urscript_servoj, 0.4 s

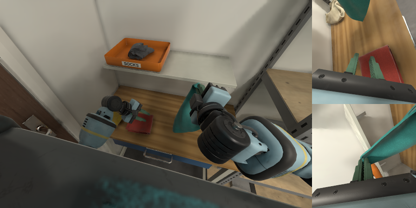R joints 67 24 -74 137 -8 -100 -3, 432 -40 1172, 97 16 -20, -24 25 -94, 3. L joints 20 16 -6 101 50 -82 69, 474 184 892, 36 -58 -73, -70 35 -62, 30. Torso joints 519. Base. Head 15 47. Camera 85 21 1443, 66 18 -73, 26 -97 0
servoj([1.1725, 0.4163, -1.2865, 2.3834, -0.1454, -1.7401, -0.0571]) # right
rq_move(248) # right
servoj([0.3519, 0.2870, -0.1015, 1.7589, 0.8761, -1.4233, 1.2069]) # left
rq_move(185) # left
set_torso([0.519])
set_base([0.000, 0.000, 0.0000])
set_head([0.2614, 0.8216])

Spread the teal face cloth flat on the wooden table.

servoj([1.1719, 0.4164, -1.2879, 2.3827, -0.1462, -1.7392, -0.0576]) # right
rq_move(247) # right
servoj([0.3229, 0.2113, -0.0314, 1.7168, 1.1365, -1.3319, 1.6411]) # left
